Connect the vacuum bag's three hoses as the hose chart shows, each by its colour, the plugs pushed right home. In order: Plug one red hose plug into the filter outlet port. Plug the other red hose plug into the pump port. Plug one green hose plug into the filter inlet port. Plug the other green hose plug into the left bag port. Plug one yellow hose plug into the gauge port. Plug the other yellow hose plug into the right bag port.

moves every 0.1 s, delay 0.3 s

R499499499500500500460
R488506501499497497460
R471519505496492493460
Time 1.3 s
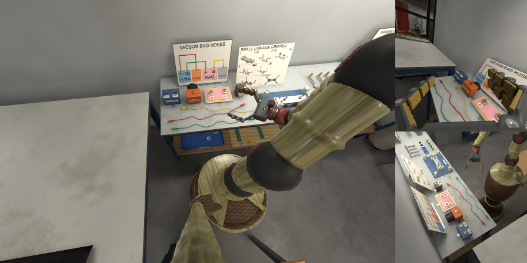C565 R546638362413513547543472586132e570537295

R457528509495489489500
R453532511494489488500
R454531510495489486460
R455531508495489485460
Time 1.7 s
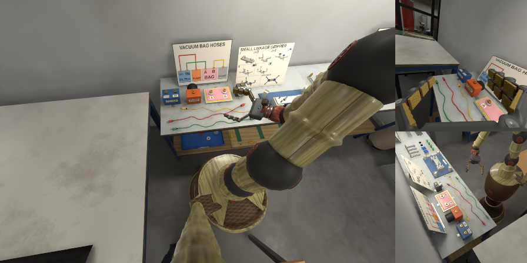C565 R536645365410521538532473591130e567538300

R455530508496490485460
R454530509497491484460
R454530509498491483460
R454529509498491483460
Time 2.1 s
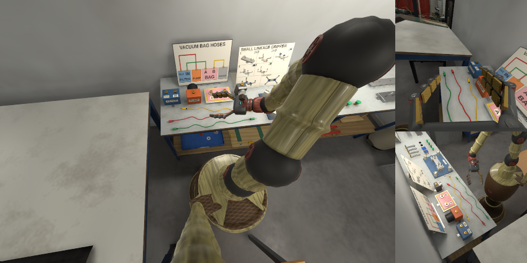C565 R518658370411540522512476596098e559539307

R455530508498493483460
R455529509499494484460
R455530508501494484468
R455531508502495485500
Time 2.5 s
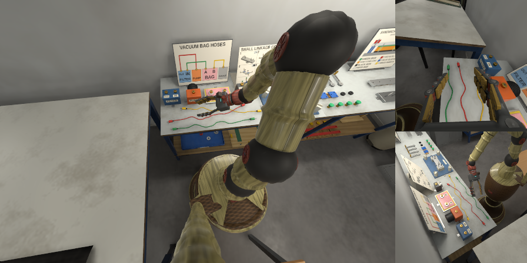C565 R500671374421560509495479598061e547540313

R457533507502496485500
R459535505502497486500
R465534504502498488500
R472531502502499491500
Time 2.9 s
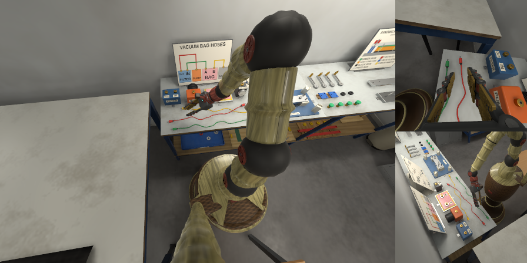C565 R482684378435576503483481597029e534543319

R483521501502499495500
R493510499
hold
hold
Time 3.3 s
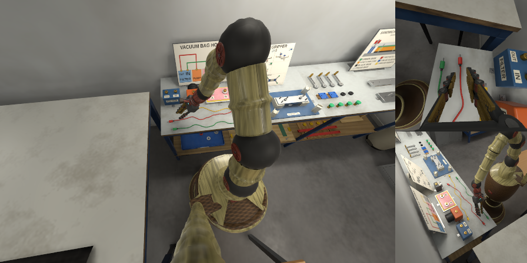C565 R470697378446584502477483596029e524548325

hold
hold
hold
R501498499
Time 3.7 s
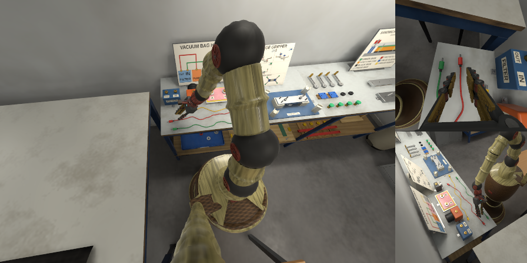C565 R469698379446584503477482596029e523549326

R502497499
hold
hold
hold
R484510497500501500500
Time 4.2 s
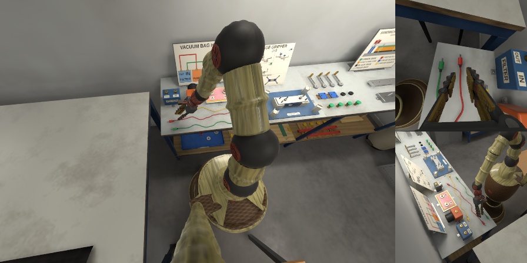C565 R469698379446584503477482596029e523549325

R469521494500502500500
R465528492
R472525496
R483519497
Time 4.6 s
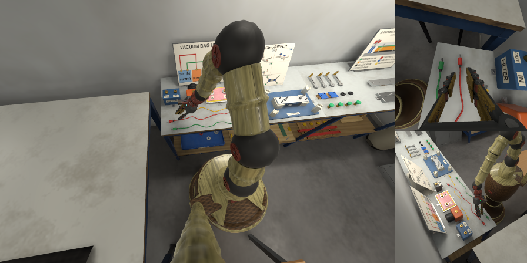C565 R465700379446584503478482596029e518552327

R492512499501501501500
R498505499
hold
hold
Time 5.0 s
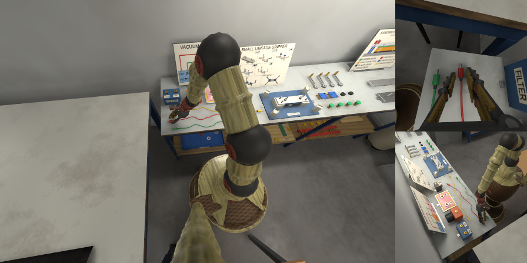C565 R456710377446584504478482596029e513558330

R501498499500500500470
hold
hold
R501499499
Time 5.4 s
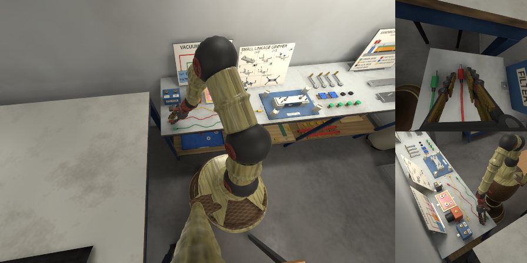C565 R455711377446584505479481596029e512559331

hold
hold
hold
hold
hold
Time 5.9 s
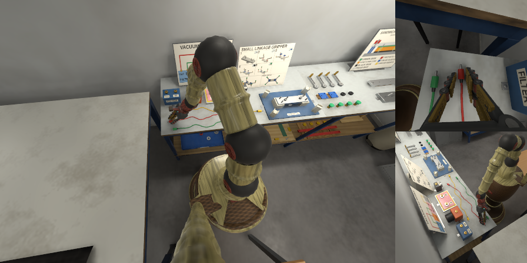C565 R455711377446584504479481596018e512559331

hold
hold
hold
hold
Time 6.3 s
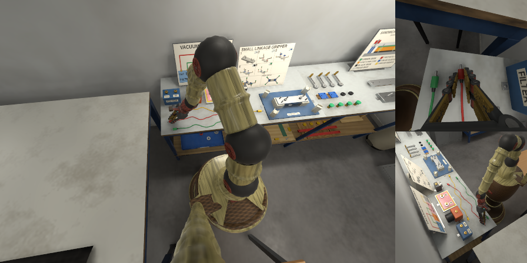C565 R455711377446584504479481596016e512559331

hold
hold
R502498499
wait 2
R501498499
hold
R501490496502499499500
R502474490505498498500
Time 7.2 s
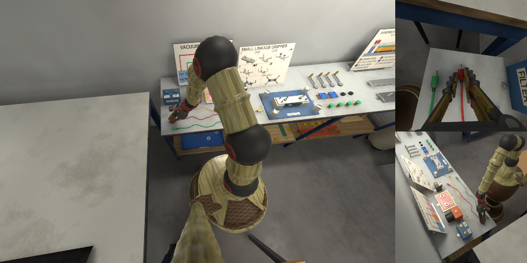C565 R455711377446584504479481596016e512559330

R502463486510496496500
R501463486514494494500
R499468490516493492500
R496470495517493492500
R494471499517494491500
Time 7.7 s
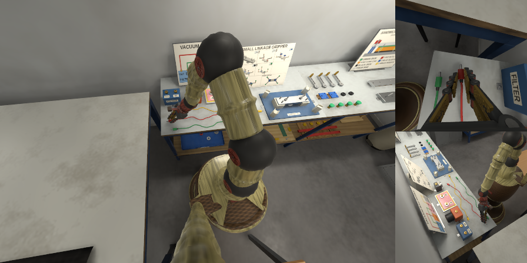C565 R455701373449585511475473593016e515549317

R492471502517494491500
R490472506517494491500
R488475509516494490500
R486478513516494490500
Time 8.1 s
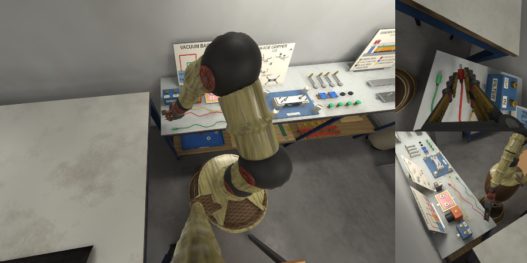C565 R453690372458587527463456582016e516542303

R484482516516494489500
R484484518516493489500
R486485519515493488500
R488486521515493488500
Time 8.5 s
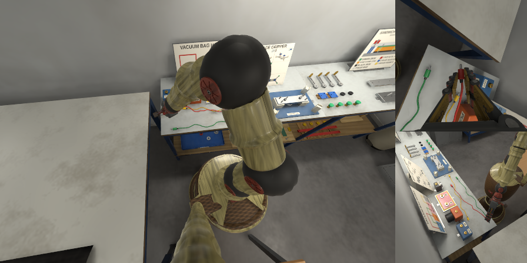C565 R447680377467584543449446567016e514540297

R490489522514494487500
R492491524514494486500e479509508
R494493525513494486500e479511510
R496495524512493485500e480512511
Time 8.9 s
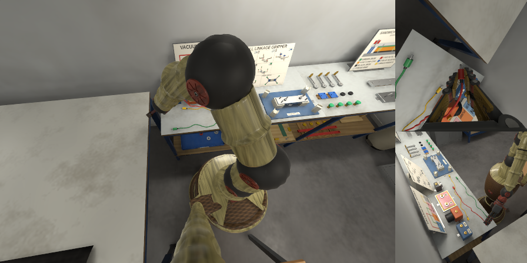C565 R442676385476579556434444550016e507541299

R498496525512493485500e481512514
R500498524511493485500e481514514
R502500524511493484500
R503501524510493484500
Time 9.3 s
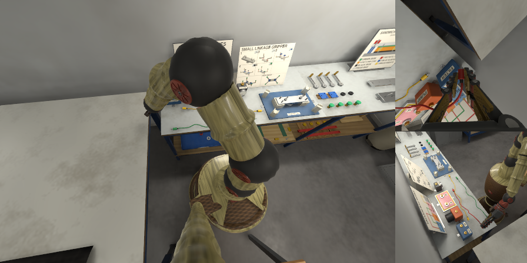C565 R439674395486572568419452535016e500544303

R504502523510493484500
R505502522509493483500
R506503522509492483500
R506503522508492483500
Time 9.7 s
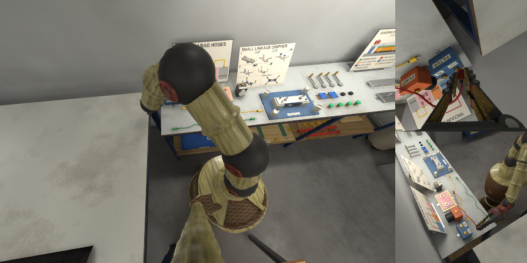C565 R439674405494565576408468520016e494549308

R506503522508492483500
R506502524507494487500
R507503527504496492500
R506502523
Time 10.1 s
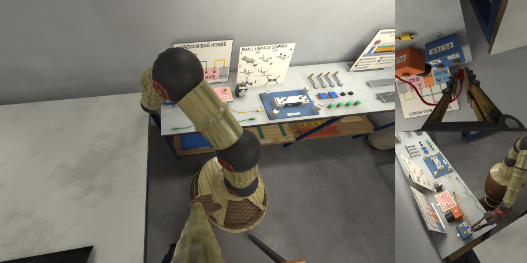C565 R441676414500556583401490507016e490555313

R505500512
R502498502
hold
hold
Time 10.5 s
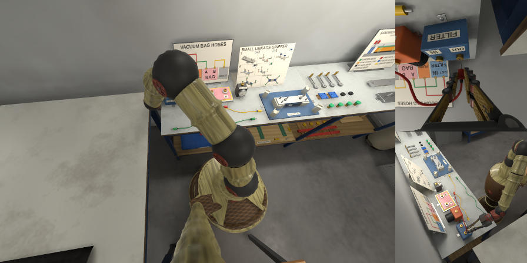C565 R443678424502552585400500503016e489559318

hold
hold
hold
hold
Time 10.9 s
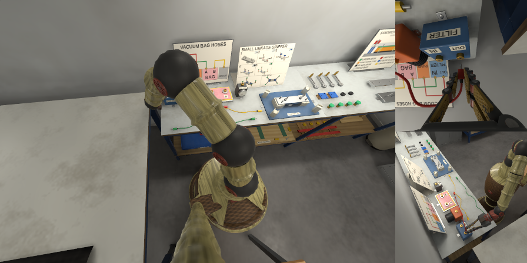C565 R443678424502552585400499502016e489559319

hold
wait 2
R501502498501500500500
R501506497501500499500
R501508497501500499500
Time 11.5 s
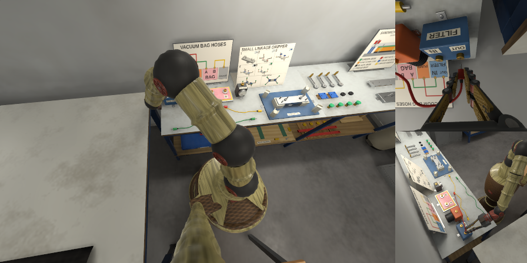C565 R443678424502552585400499502016e489559318

R501505498
R502504499
R502504499
R502506499
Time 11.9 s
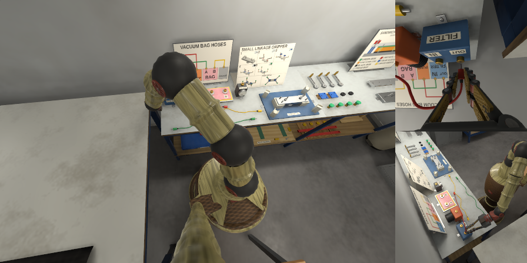C565 R443681423502551586400500503016e487561319

R502507499499500500500
R502507499
R503509499
R503512498498500500500
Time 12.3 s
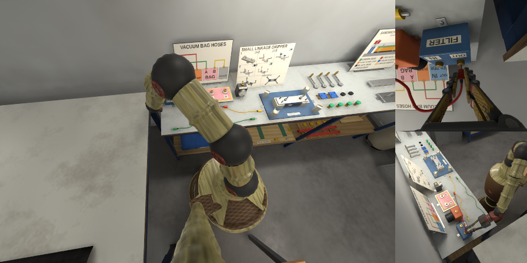C565 R443684423502551586400500503016e486562320

R504511498497500499500
R504512498
R504513498496500499500
R504513498
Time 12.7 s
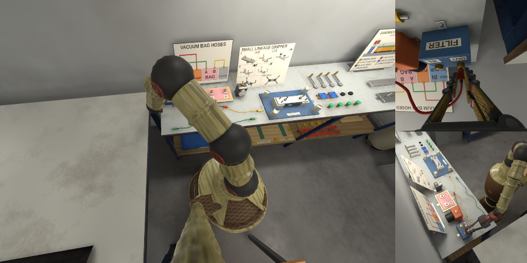C565 R443686424502551586400500503016e485564322

R504508498
R503503498499500500500
R501498499501500500500
R501496499501500501500
